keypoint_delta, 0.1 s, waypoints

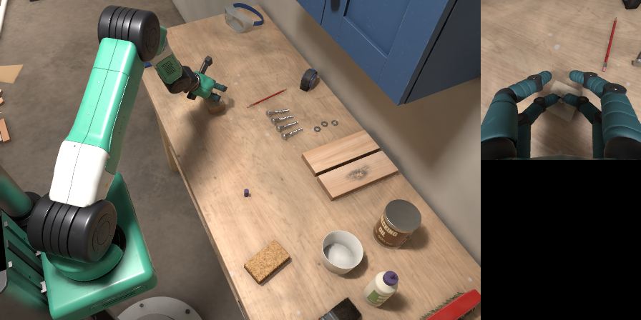R -80 911 959, 40 72 56, 80 3 -60, 24, tips 18 -20 146, 18 20 146, -18 12 144, -18 -12 144. Camera 988, 1 81 59, 100 -1 0

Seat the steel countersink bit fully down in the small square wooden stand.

R499500501504499497497499502t500500500i500500501m500484493r500516493
